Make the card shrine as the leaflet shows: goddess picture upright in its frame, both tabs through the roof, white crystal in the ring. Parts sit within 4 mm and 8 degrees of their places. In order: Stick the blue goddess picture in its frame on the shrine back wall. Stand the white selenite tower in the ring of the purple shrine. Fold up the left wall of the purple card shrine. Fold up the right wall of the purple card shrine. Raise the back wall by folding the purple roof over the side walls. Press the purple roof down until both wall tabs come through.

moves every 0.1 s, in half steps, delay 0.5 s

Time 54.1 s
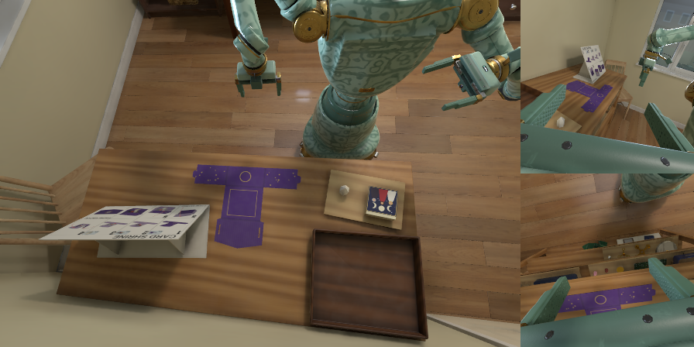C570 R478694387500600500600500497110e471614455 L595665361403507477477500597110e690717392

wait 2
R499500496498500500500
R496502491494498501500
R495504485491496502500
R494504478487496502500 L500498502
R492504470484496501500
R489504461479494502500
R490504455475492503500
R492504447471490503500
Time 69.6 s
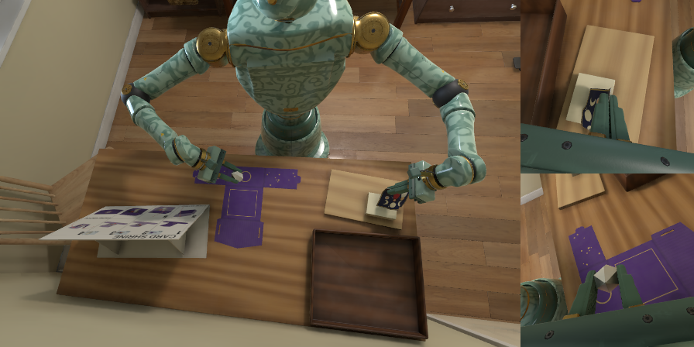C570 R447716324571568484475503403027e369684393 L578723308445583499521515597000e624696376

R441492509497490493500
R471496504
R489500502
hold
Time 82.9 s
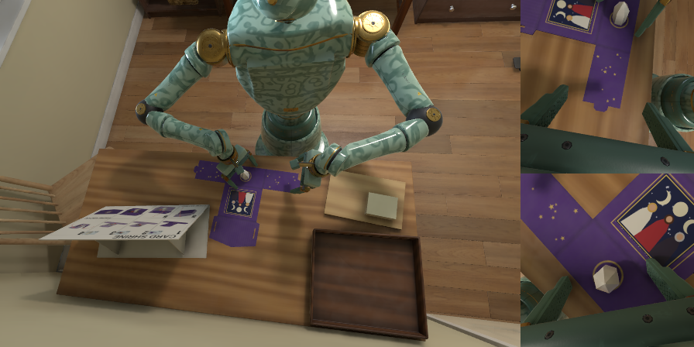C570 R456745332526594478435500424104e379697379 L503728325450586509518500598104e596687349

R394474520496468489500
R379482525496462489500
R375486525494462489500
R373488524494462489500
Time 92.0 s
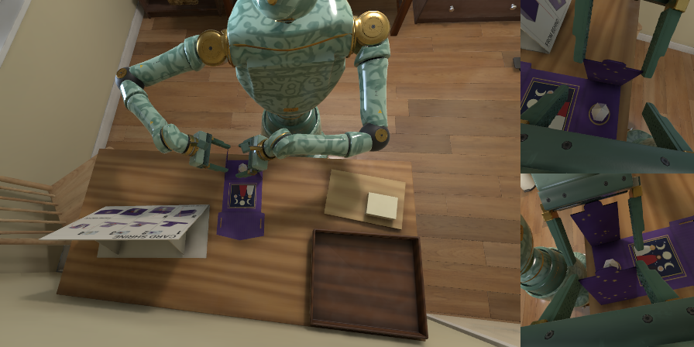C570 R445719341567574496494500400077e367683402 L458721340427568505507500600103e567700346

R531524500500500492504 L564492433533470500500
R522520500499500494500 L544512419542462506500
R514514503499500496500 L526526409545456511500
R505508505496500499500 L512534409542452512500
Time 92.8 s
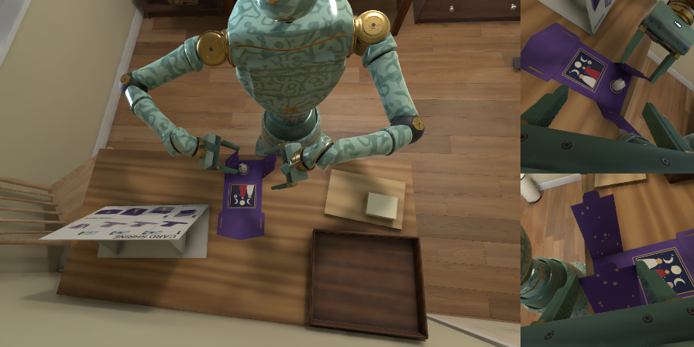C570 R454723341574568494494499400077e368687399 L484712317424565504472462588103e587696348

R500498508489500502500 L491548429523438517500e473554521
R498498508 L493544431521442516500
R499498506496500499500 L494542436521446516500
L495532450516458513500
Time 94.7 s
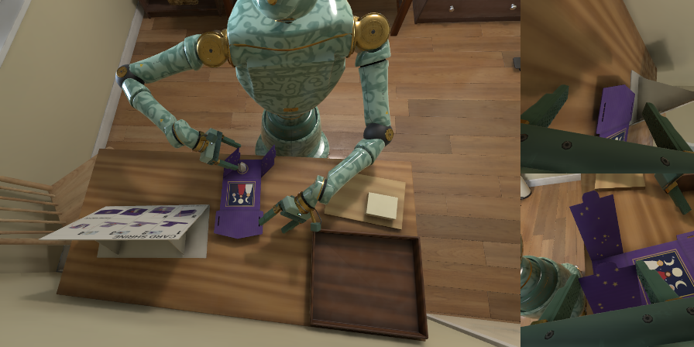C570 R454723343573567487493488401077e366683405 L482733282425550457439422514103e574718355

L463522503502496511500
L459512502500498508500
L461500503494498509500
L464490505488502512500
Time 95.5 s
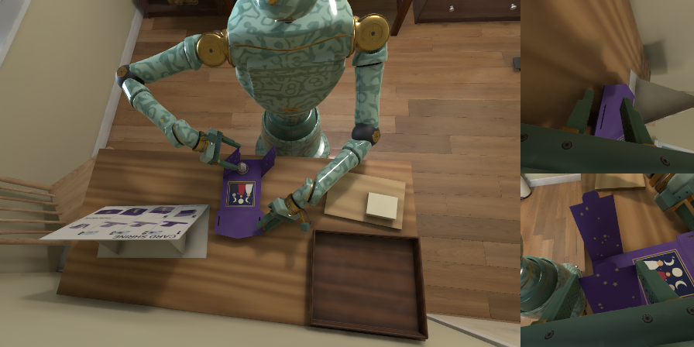C570 R454723343573567487493488401077e366683405 L470740283422542454448415510038e564724359

R502504492511500498500 L502452519464526526500
R502506492511500498500 L503444527459530523500
R502506492511500498500 L505440538454534516500
R502506492510500500500 L504438542449536509500
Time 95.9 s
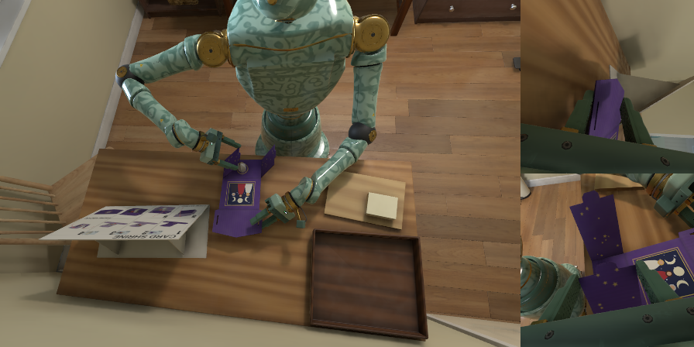C570 R454723343573568488494490401077e366684404 L467732286412516456467412535038e565727362

R503506494506500499500 L505442548447536500500
R503504496 L506444554449534490500
R504504501 L504448562452530476500
R504504501 L504452566455524469500
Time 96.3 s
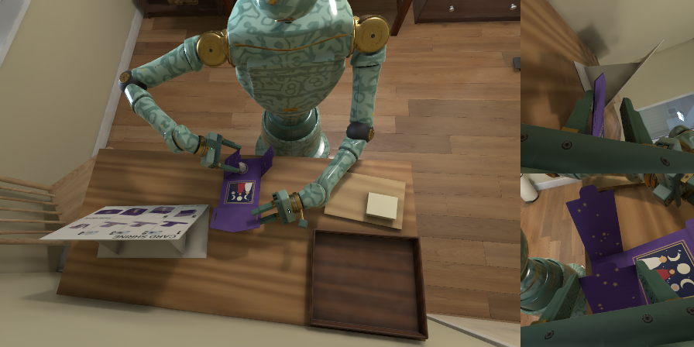C570 R454724341574567493494497400077e367687400 L468722291404495474488422561038e562729364

R504504501 L503466556465518471500
R504502501 L503480537476510479500
R502502500 L502490519488506489500
R502502502 L500496508
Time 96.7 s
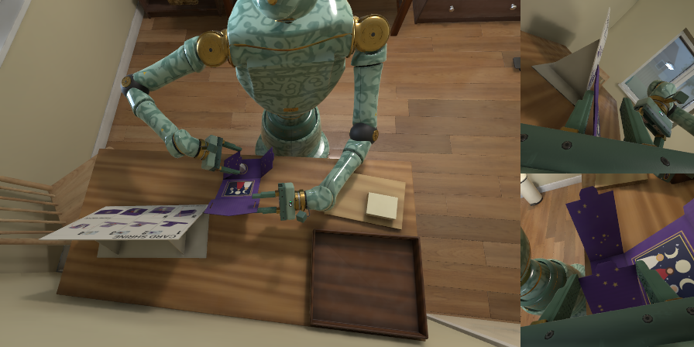C570 R455725340574567495494499400077e368689399 L469710302400497500501450587038e567723358

hold
L500500502500500498500
hold
hold
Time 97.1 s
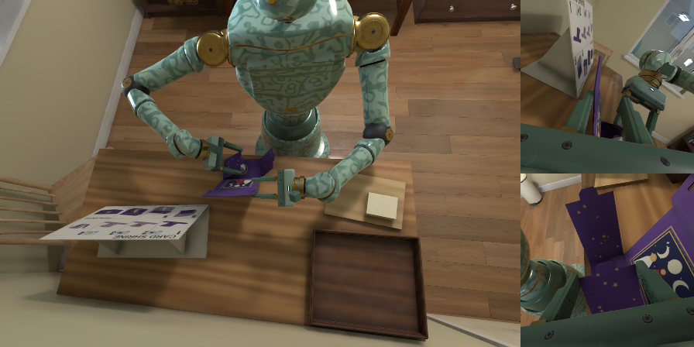C570 R455725340574567495494499400077e368689398 L470705310401513508503467594038e574717354

L500500500500500500462
hold
L500498502
hold
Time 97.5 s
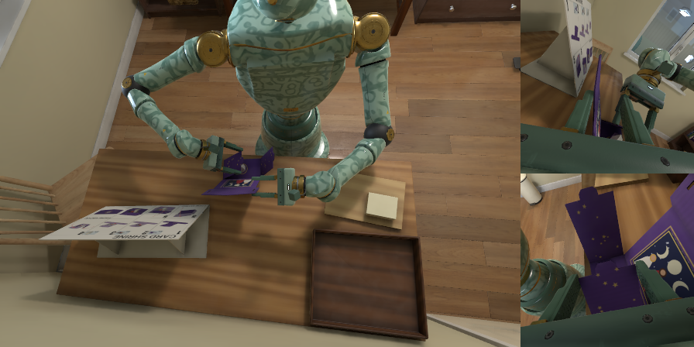C570 R455726340574567495494499400077e368689398 L470705310401513508503467594038e574716354

hold
R498498502502500500500
R494494501
R475482501503500507500
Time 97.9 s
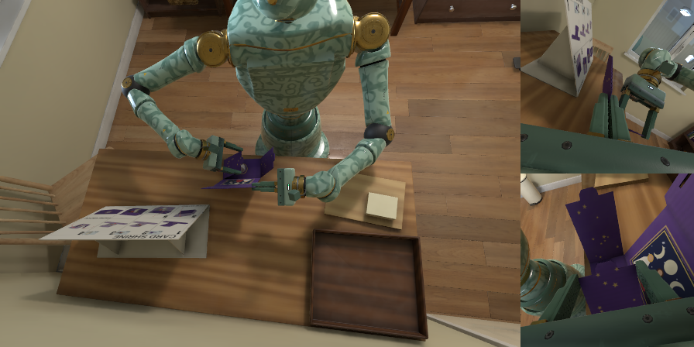C570 R455726340574567495494499400077e368689398 L470705310401514508503467594001e574716354

R453472503501500515500
R434470504502500521500 L502498502496500501500
R424476502504500523500 L503498507492500500500
R418490500503502525500 L503494515482502499500
R418502500501502527500 L502492523470500498500
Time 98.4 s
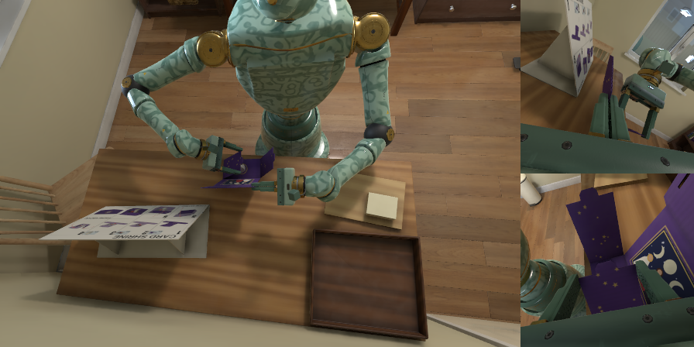C570 R454725340574567495494500400077e368688399 L469705310401513508503467594001e574716354

R430512503500502522500 L504490531460500498500
R449518502501502518500 L503492537455500499500
R471516501 L503494537455500499500
R492512500 L503496539455500499500
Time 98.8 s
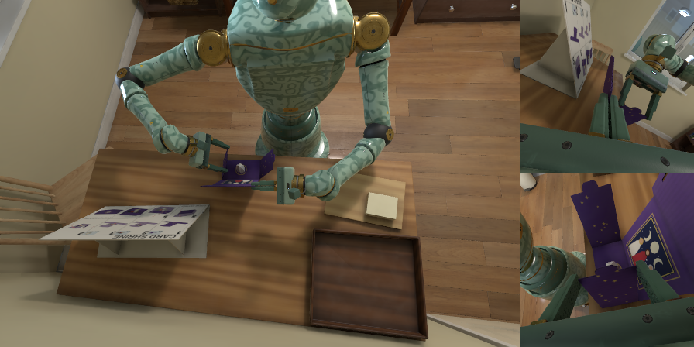C570 R440718341564577497495501400078e366681403 L469705312401512507503471596001e575717355

L503500539455502499500e517514516
L503504539453502499500
L503506539453500499500
L501508537453500499500
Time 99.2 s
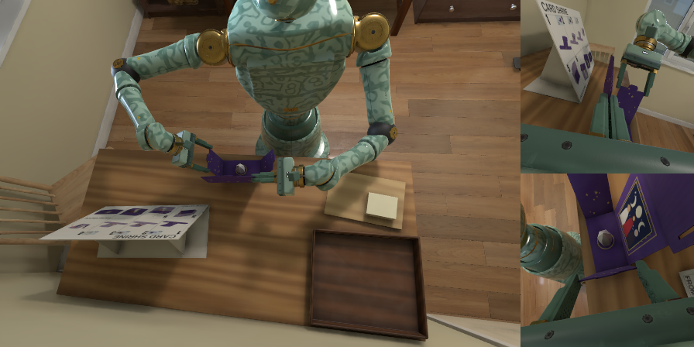C570 R427719341554584497494500400077e365677407 L470703320401513502503504600001e579719357

L501512537453500499500
L501514537453500499500
L499518535453500499500
L500520533455500499500
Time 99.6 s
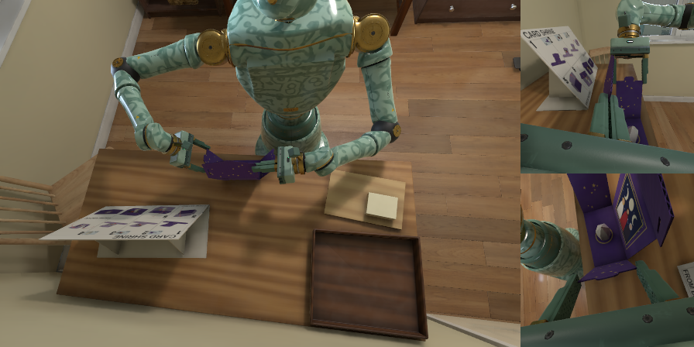C570 R426719341553585497494500400077e365677407 L470703327401513498503534594001e584722361

L500522531455500499500
L499522526458500498500
L498520520468500498500
L498516512480500498500
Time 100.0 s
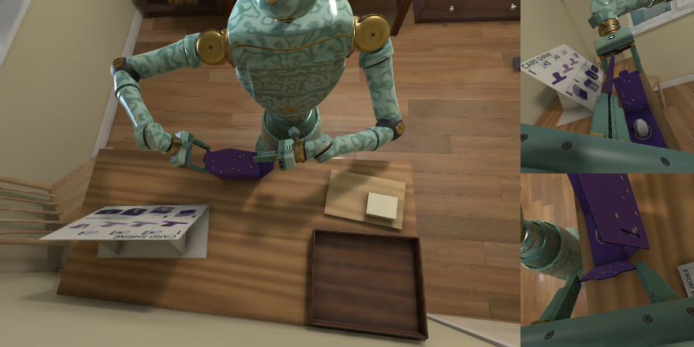C570 R426719341553585497494500400077e365677407 L471705336401509493502569573001e588725365

L497510506492500498500
hold
hold
hold
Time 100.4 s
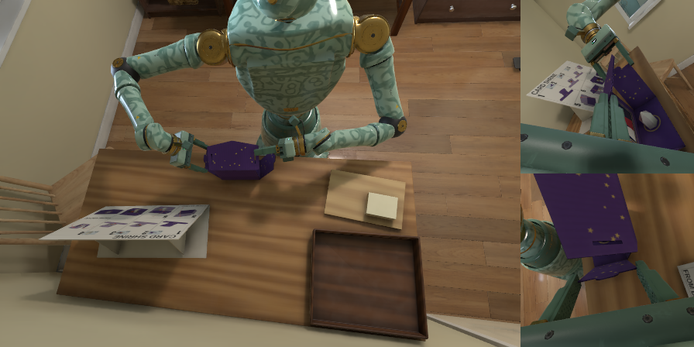C570 R426719341553585497494500400077e365678407 L471709342401506491501587550001e591727369

R500500500500500500500
hold
L498506498502500498500
R500500500
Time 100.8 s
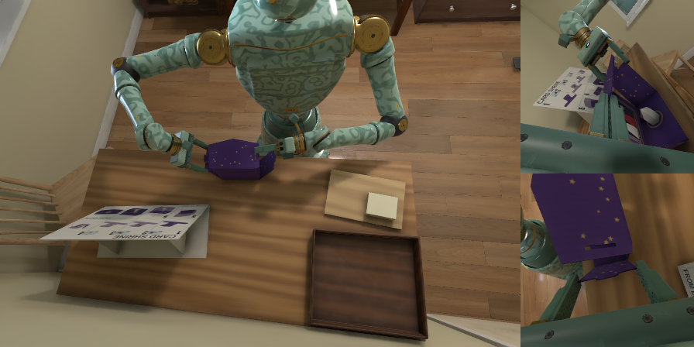C570 R426719341553585497494500400077e365677407 L471710343401505491501590544001e591727369

R500500500500500500533
L498506500
R500498500 L498508500
R496490499
R492480500500500498500
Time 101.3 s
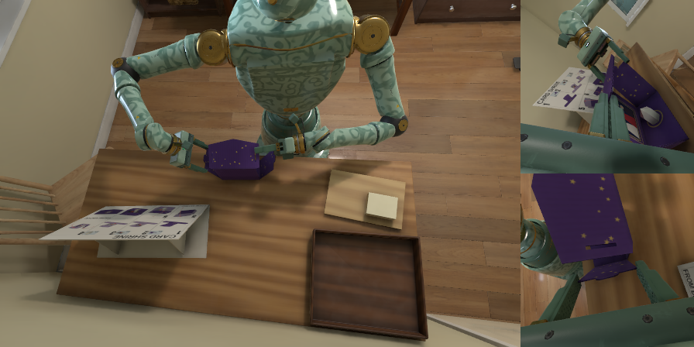C570 R426719341553585497494500400077e365677407 L471710343401505491501590543001e591727369

R485466501500502488500
R481458502501502476500
R485466505501500462500
R487476504504500450500
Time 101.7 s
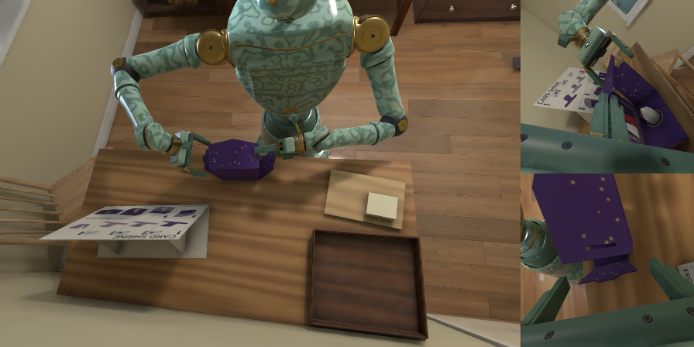C570 R426718341553585497494500400110e365677407 L471710343401505490501590543001e591727369

R489482502503502442500
R487484502503502442500
R487484504503502442500 L498506498
R487484504503502442500
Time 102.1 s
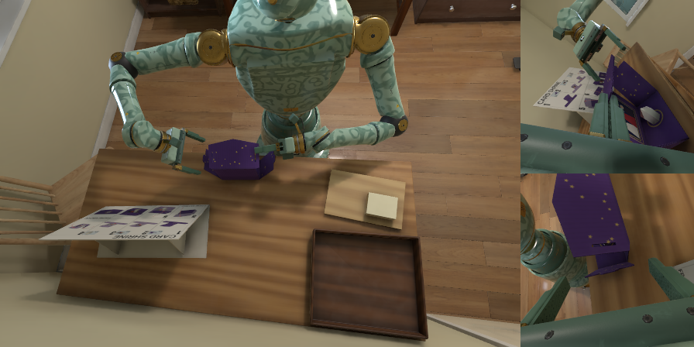C570 R423710342570571498494503400110e364674412 L471710343401505490501590543001e591727369

R487484504503502444500
R487486504504502450500
R491490502503500464500
R496494501502500478500
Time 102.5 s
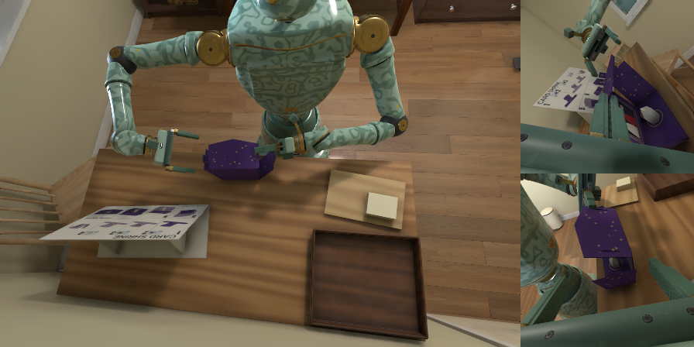C570 R420706343594534498495507400110e364673414 L471710343401505490501590543001e591727369

R500498500500500490500
hold
hold
R498504502512500500460
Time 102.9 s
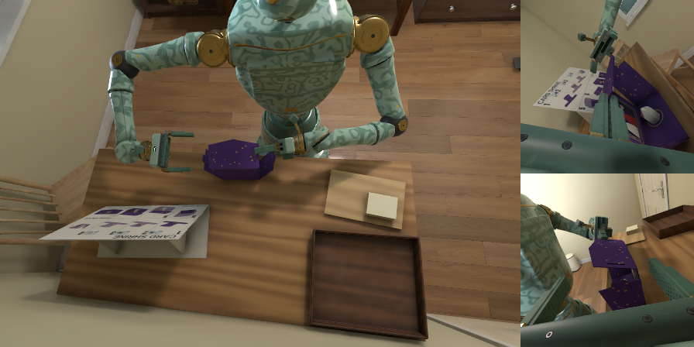C570 R417703343600505497497510401110e364677412 L471710343401505490501590543001e591727369

R498508500527500499460 L498508500
R496512497545500499460
R494516497564500498460
R494520497574500498468
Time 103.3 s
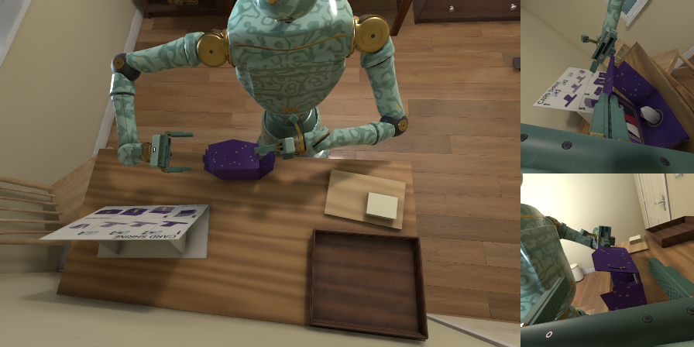C570 R417703343600500497497511401110e364678411 L471710343401505490501590543001e591727369

R494522497578500499500
R493522497580500497500
R493522497582500498500
R494522497580500497500
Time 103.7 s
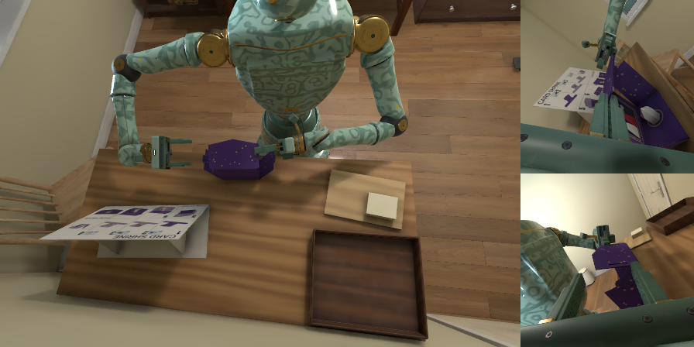C570 R416706342600500497498548412032e365679411 L471710343401505490501591542001e591727369

R494522497580500499500
R494522497580500499500
R495520495580500499500
R507514495572500498500
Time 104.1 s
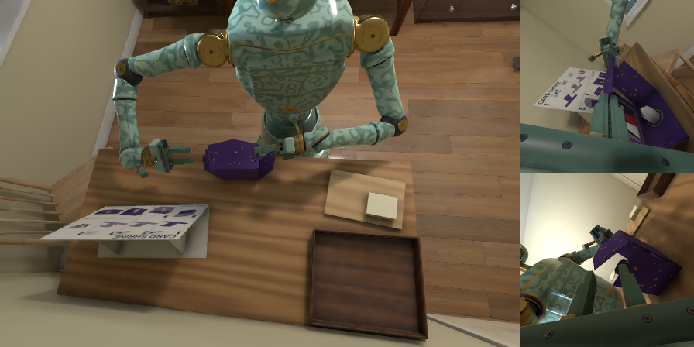C570 R415710342600500497499586449032e365682409 L471710343401505490501591542001e591727369

R522508494562500498500
R545496490541500500500
R561486489520500500500
R565484490508502500500e500490492
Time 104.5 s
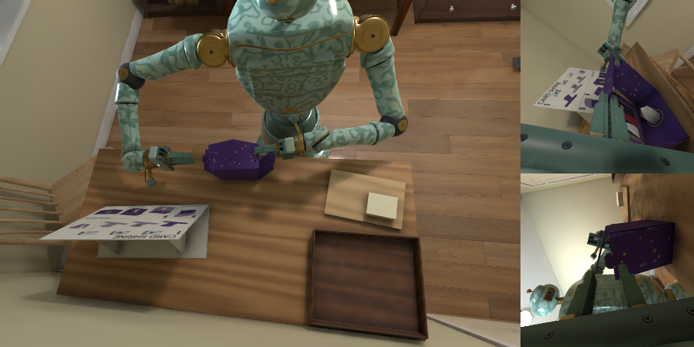C570 R414715340600500498500599514032e366685407 L471710343401505490501591542001e591727369

R556486493e500492492
R544488494e501500496
R531494498
R516496499
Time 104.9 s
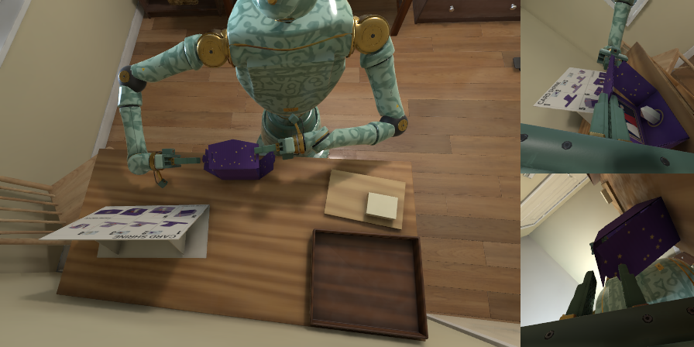C570 R424714339600499498501592539032e366686405 L471710343401505490500591542001e591727369

R508498500
hold
hold
hold
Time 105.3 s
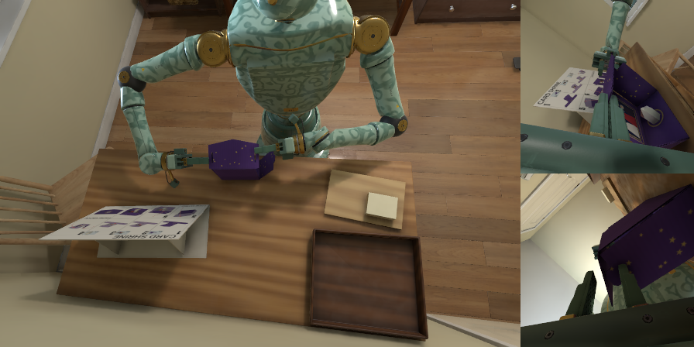C570 R433712338600500497501592540032e366685404 L471710343401505490501591542001e591727369

L500508500504500499500
L500510500500500498500
L500510500498500498500
L500512500496500497500
L500512500496500497500
